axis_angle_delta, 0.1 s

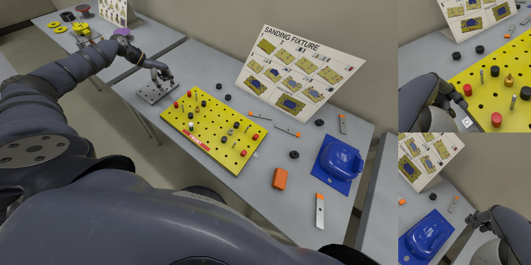R 361 -469 318, 0 0 -100, 100 -8 0, 96, tips 15 -12 123, 21 106 124, 4 106 125, -13 107 122, -28 104 102. L 524 347 122, -28 -35 -90, -79 62 0, 20, tips 15 -23 124, 15 -71 125, 7 -44 74, -10 -41 66, -21 -39 60. Base. Head 21 61. Camera 111 23 580, 45 17 -88, 36 -93 0

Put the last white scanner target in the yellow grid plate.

right position: 0.0 0.0 0.0; thumb: 0.0 0.0 0.0; index: 0.0 0.0 0.0; middle: 0.0 0.0 0.0; ring: 0.0 0.0 0.0; little: 0.0 0.0 0.0
left position: 2.8 3.9 -0.2; rotation: 0.00 -0.03 1.00 8.9; gripper: 1.9; thumb: 0.0 0.0 0.0; index: 0.0 0.0 0.0; middle: 0.0 0.0 0.0; ring: 0.0 0.0 -0.1; little: 0.0 0.0 0.0
